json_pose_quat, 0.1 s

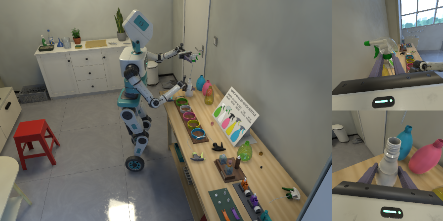R 548 88 69, 35 75 -56, 91 -42 0, 72. L 563 83 358, 50 -86 -9, -86 -50 0, 31. Base. Camera 439 -1979 1239, -5 82 -57, 100 5 -2
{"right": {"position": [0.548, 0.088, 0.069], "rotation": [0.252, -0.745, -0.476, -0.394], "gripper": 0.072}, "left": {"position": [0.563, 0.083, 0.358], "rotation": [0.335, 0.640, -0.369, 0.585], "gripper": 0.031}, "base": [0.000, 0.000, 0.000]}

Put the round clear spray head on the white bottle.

{"right": {"gripper": 0.067}, "left": {"position": [0.560, 0.084, 0.343], "rotation": [0.335, 0.640, -0.370, 0.584], "gripper": 0.025}}
